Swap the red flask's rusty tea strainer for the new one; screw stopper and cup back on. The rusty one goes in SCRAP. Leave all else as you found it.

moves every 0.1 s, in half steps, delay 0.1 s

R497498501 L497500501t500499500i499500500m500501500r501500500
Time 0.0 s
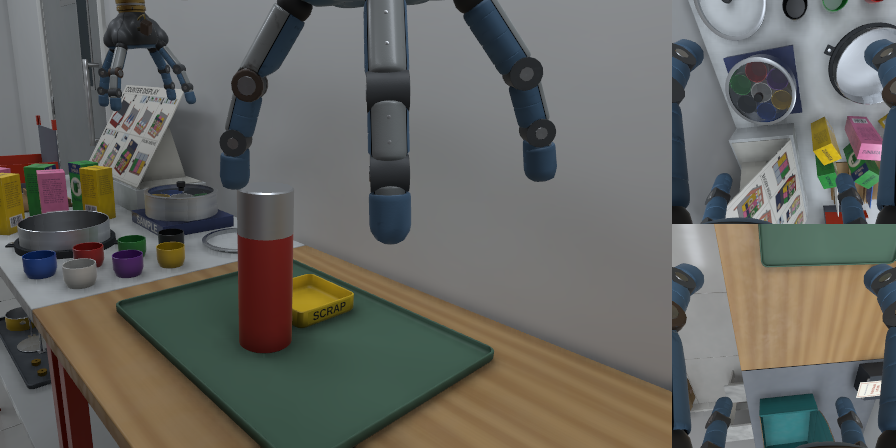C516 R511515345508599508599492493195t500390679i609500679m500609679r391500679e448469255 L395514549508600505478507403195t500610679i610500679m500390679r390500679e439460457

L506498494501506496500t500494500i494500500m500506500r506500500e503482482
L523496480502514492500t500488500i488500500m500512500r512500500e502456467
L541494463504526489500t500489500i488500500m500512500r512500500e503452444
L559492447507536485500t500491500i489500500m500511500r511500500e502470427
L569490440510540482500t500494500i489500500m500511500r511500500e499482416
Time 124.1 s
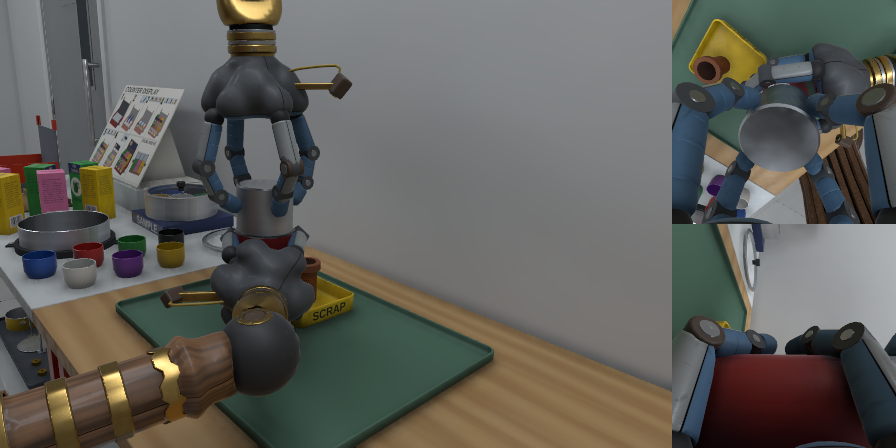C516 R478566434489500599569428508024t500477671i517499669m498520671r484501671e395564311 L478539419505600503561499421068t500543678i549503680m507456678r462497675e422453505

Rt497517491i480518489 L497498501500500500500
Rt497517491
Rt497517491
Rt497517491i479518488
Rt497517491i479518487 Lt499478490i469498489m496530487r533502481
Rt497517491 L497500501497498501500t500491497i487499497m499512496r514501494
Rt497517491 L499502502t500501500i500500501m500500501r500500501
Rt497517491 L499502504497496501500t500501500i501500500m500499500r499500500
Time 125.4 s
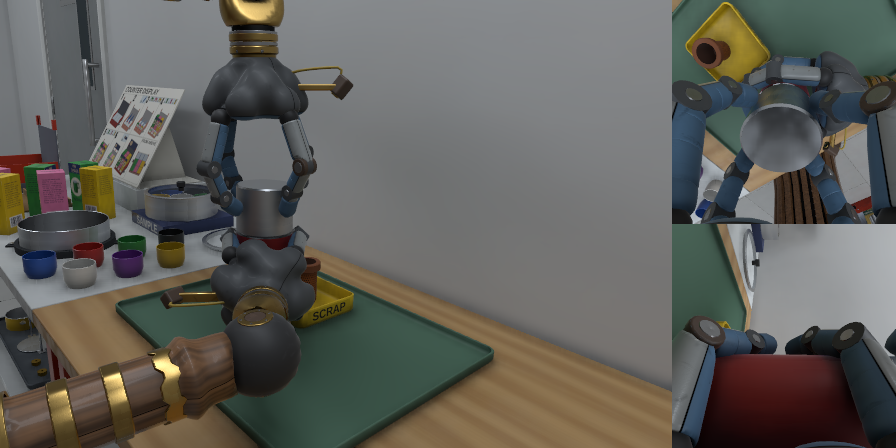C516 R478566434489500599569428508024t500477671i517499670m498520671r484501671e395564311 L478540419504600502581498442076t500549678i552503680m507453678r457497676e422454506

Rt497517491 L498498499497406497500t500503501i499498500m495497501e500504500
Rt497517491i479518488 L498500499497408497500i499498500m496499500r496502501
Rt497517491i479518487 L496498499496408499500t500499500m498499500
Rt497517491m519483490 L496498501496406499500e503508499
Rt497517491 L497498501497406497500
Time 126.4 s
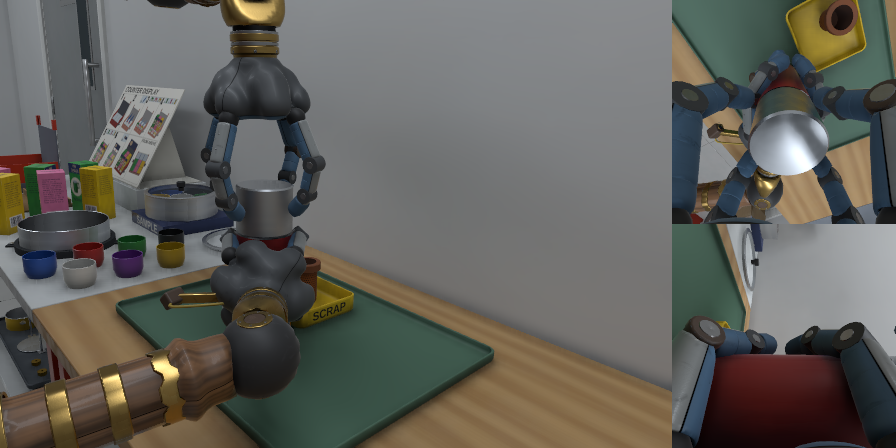C516 R478566434489500599569428507024t500477671i517499670m499520671r484501671e395564312 L479540419504600502539497592086t500553679i553500679m500447679r447500679e422457506

Rt497517491i480518489m519483491 L496498499496406499500e500512500
Rt497517491 L498500499494408498500
Rt497517491 L497500501497408497500e500506500
Rt497517491i479518488 L497500501496406499500
Rt497517491i479518487 L498498499496408499500e500506500
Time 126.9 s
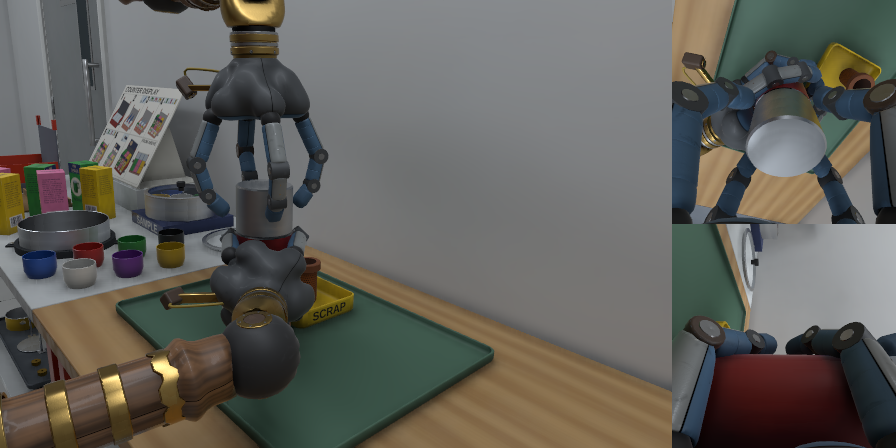C516 R478566434489500599569428507024t500477671i517499670m499520671r484501671e395564312 L478540419504600502453500588086t500553679i553500679m500447679r447500679e421459506

Rt497517491 L497498501497408497500
Rt497517491 L497496501497408497500
Rt497517491i480518488 L496498501494406498500e501512498
Rt497517491m519483490 L496500501494406498500
Rt497517491 L497500501497408497500e501510498
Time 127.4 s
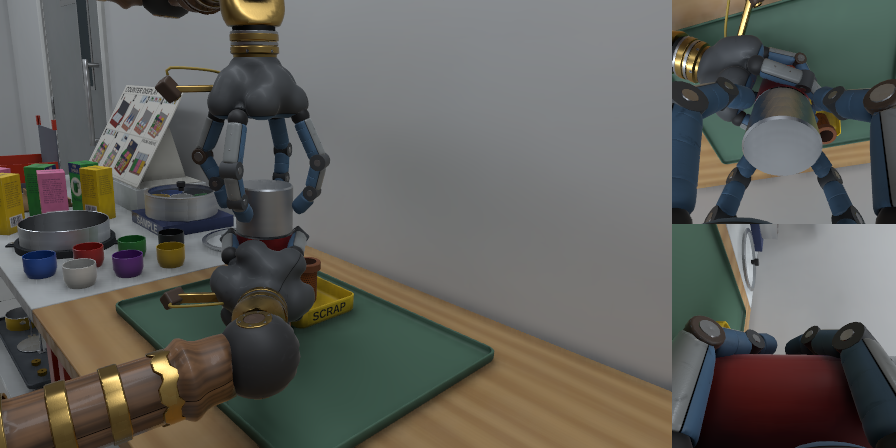C516 R478566433489500599569428507024t500477671i517499670m499520671r484501671e395564311 L478540419504600502402504518086t500553679i553500679m500447679r447500679e421462506

Rt497517491 L498500499497408497500
Rt497517491m518484492 L498498499496408499500e501510498
Rt497517491 L496498501496408499500
Rt497517491 L497498501497406497500
Rt497517491 L497498501495406496500e497516501
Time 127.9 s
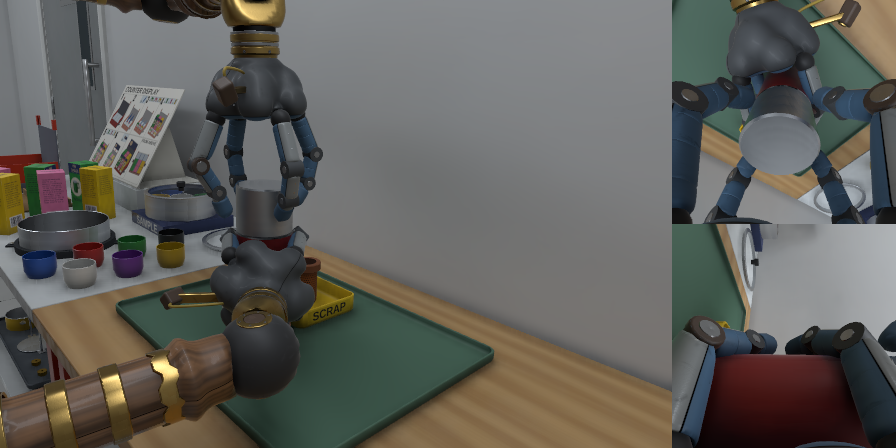C516 R478566433489500599569428507024t500477671i517499670m498520670r484501671e395564312 L478540419504600502424504435086t500553679i553500679m500447679r447500679e421464506

Rt497517491i480518489m519483491 L497498501497408497500
Rt497517491 L497498501496408499500e501512496
Rt497517491 L496500499496408499500
Rt497517491i479518488 L498498499497436497500
Rt497517491i479518487 L498498499499474497500
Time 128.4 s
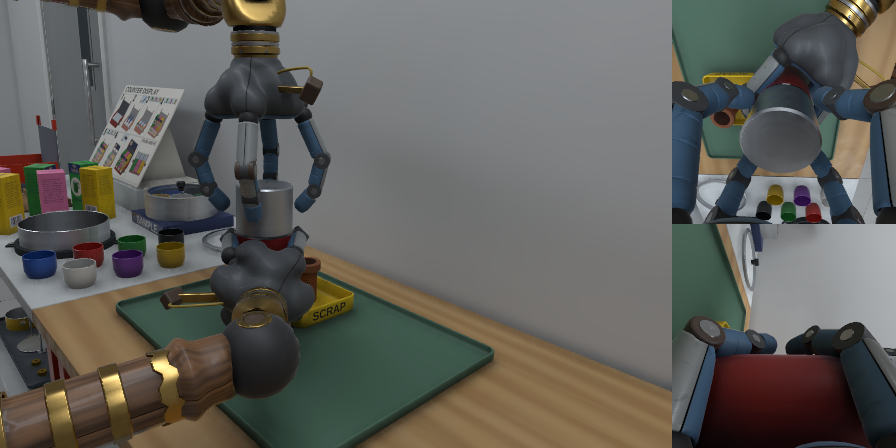C516 R478566433489500599569428507024t500477671i517499670m498520671r484501671e395564312 L478540419503600502503502400086t500553679i553500679m500447679r447500679e421468506

Rt497517491
Rt497517491
Rt497517491i480518488 Lt500499500i498500500m500501500r501500500
Rt497517491 L499496502499504504500t500493500i492500500m500506500r507500500
Rt497517491 L503490503495508509500t500488500i487500500m500512500r512500500e503494497
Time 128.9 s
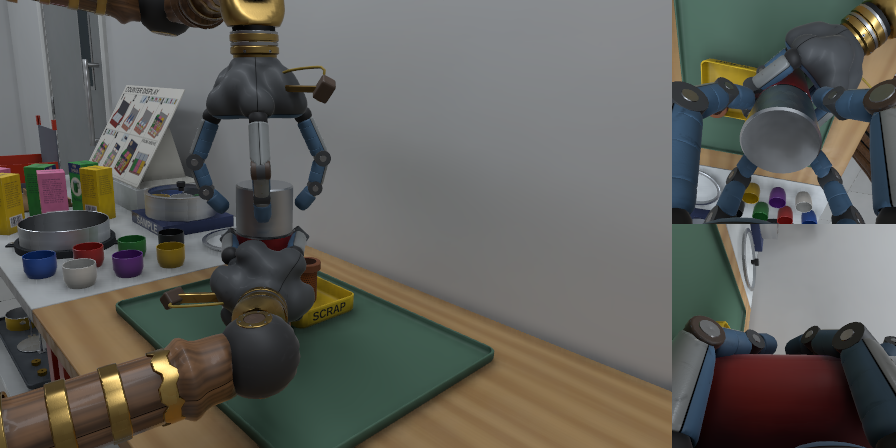C516 R478566433489500599569428507024t500477671i517499670m499520671r484501671e395564312 L479540419504600502515501401085t500552679i552500679m500448679r447500679e421469506

Rt497517491 L504490501494510506500t500489500m500512500r512500500
Rt497517491 L500494500497512503500t500497498i493500497m500505498r505500498
Rt497517491i480518489 L497498501500532500500t500488494i479501491m501519492r518500492
Rt497517491 L497500501500558500500t500478489i466501483m501532484r531500484
Rt497517491 L496498499500578500500t500475488i463501481m501535483r534499483e503490497
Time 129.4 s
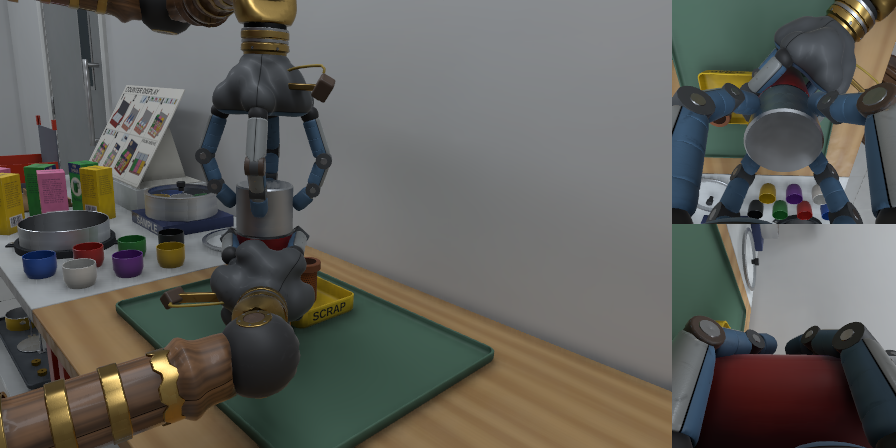C516 R478566434490500599569428507024t500477671i517499670m499520671r484501671e394564311 L479539419500600499493499400070t500545678i545499679m499455678r455501678e421469506

Rt497517491i479518488 L496496499498590499500r534499483
Rt497517491 L496496499498594499500t500476489m501535483
Rt497517491i479518487 L497496501498594499500i464502482e503492497
Rt497517491 L497496501500594500500
Rt497517491 L496496499500594500500e503490497
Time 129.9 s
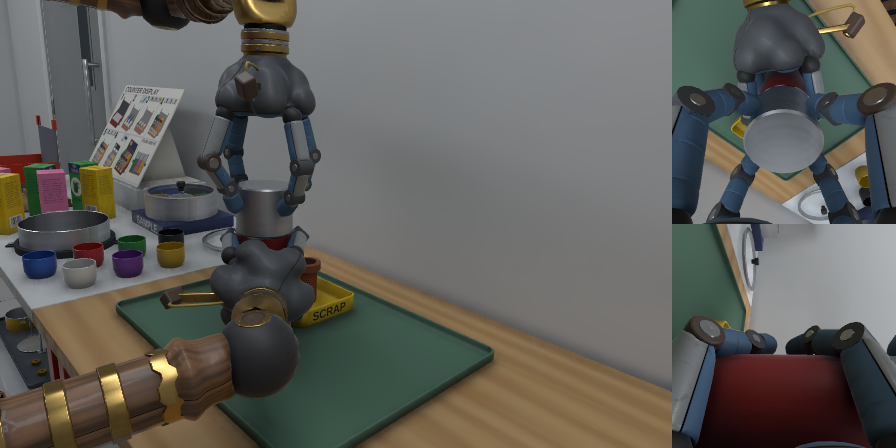C516 R478565434490500599569428507024t500477671i517499670m498520671r484501671e394564312 L479539419500600499420499440069t500544678i544499678m500456678r456500677e421467506

Rt497517491i480518488 L496496499500594500500
Rt497517491 L497496501500594500500e500498500
Rt497517491 L497496501498594499500e500496500
Rt497517491 L497496501500594500500
Rt497517491i480518489 L496496499500594500500e504496495
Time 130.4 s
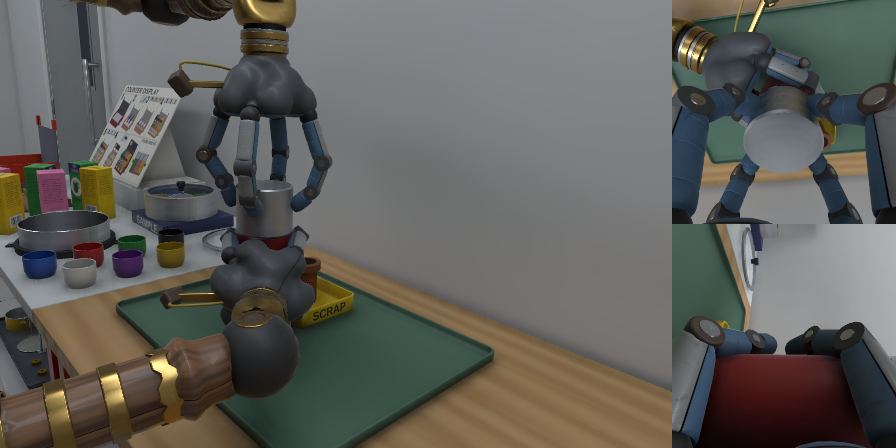C516 R478565434490500599569428507024t500477671i517499670m499520671r484501671e394564312 L479539419500600499403500525069t500544678i544500678m500456678r456500677e421465506

Rt497517491 L496496499500594500500
Rt497517491 L496496499500596500500e503490497
Rt497517491i479518488 L496496501500596500500
Rt497517491 L496496501500594500500
Rt497517491i479518487 L497496501500594500500e504492495
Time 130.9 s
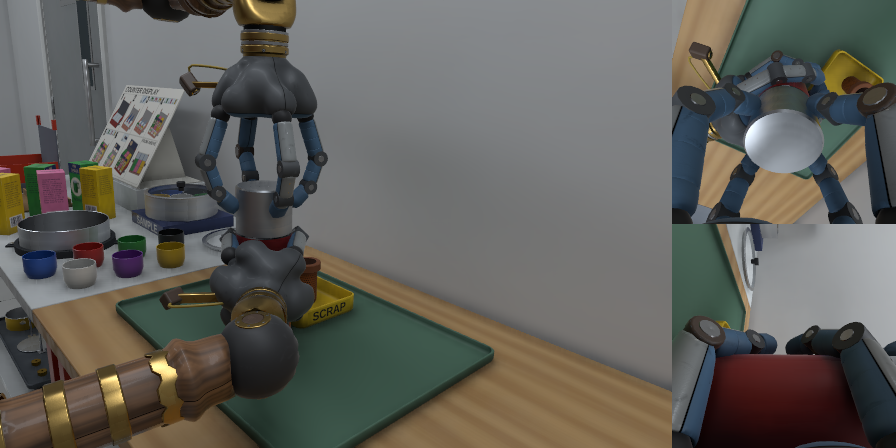C516 R478565434490500599569428507024t500477671i517499670m499520671r484501671e394565312 L479540419500600499461501592069t500544678i544500678m500456678r456500677e421463506

Rt497517491 L497496501500594500500
Rt497517490 L496496499501594498500
Rt497517491i480518488 L496496499501594498500e504494495
Rt497517491 L497496501500594500500
Rt497516491 L497496501500594500500
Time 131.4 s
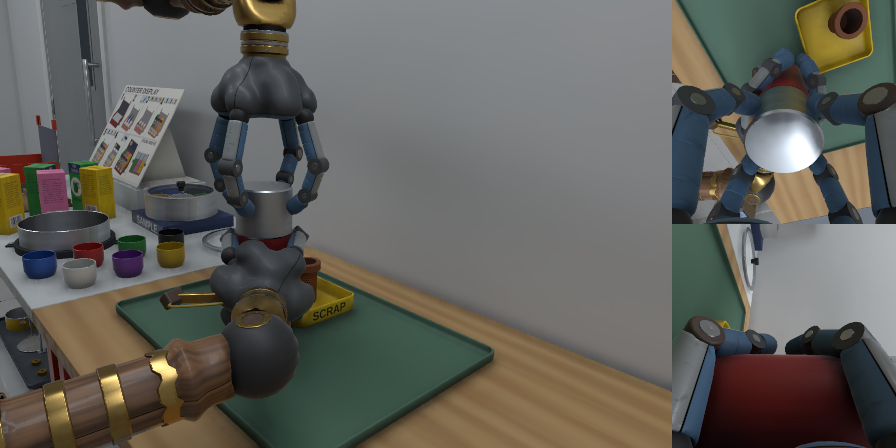C516 R478565434490500599569428507024t500477671i517499670m499520671r484501671e394565312 L479540419500600499548501588069t500544678i544500678m500456677r456500677e421462506

Rt497517491i480518489 L496496501501594498500e500496500
Rt497517491 L496496501501594498500
Rt497517491 L497496501500594500500e504492495
Rt497517491i479518488 L497496501500594500500
Rt497517491i479518487 L498496499501594498500
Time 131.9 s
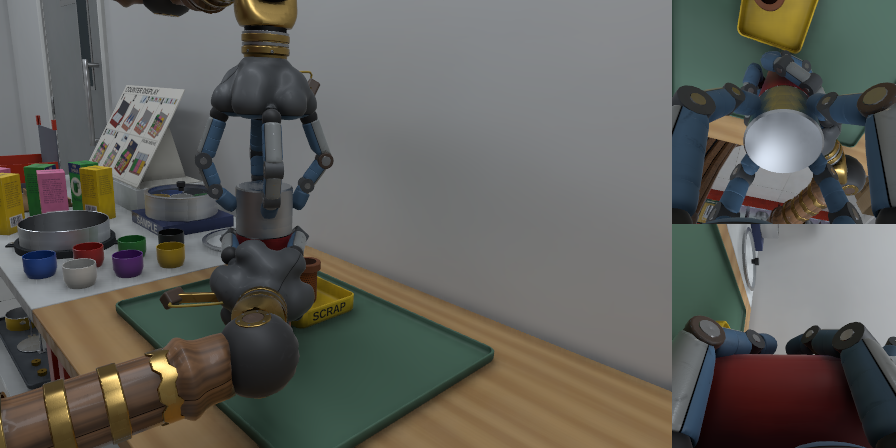C516 R478566434490500599569428507024t500477671i517499670m498520671r484501671e394564312 L479540419499600499598501517069t500544678i544500678m500456677r456500677e421461506

Rt497517491 L496496499499594497500r534501484e500498500
Rt497517491 L496496501499594497500
Rt497517491i480518488 L496496501501594498500e500498500
Rt497517491 L497496501500592500500
Rt497517491 L498496499500562500500
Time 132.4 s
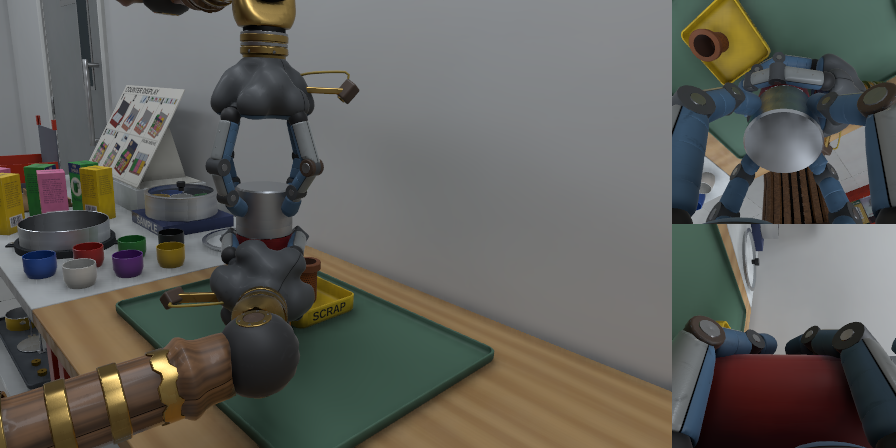C516 R478565434490500599569428507024t500477671i517499670m499520671r484501671e394564312 L479540419500600499575500434069t500544678i545500678m500456677r456500677e421461506

Rt497517491 L498496499500524500500
Rt497517491 Le501496498
Rt497517491i480518489e509498499
Rt497517491 Le500500500
Rt497517491
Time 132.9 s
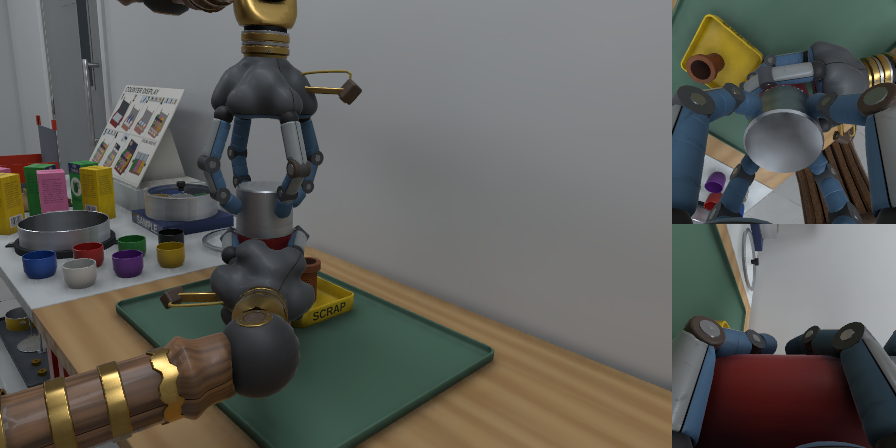C516 R478566433489500599569428507024t500477671i517499670m499520671r484501671e394563312 L479540419499600499561500421069t500544678i544500678m500456677r456500677e422461506

Rt497517491i479518488
Rt497517491 Lt500479491i468502486m501530487r529501487
Rt497517491i479518487 Lt500491497i486501496m500513496r513500496
Rt497517491 Lt500501500i500500501m500500501r500500501
Rt497517491 L497496501500498500500t500501500i501500500m500499500r499500500
Rt497517491i480518488 L497496501500494500500t500501500i501500500m500499500r499500500
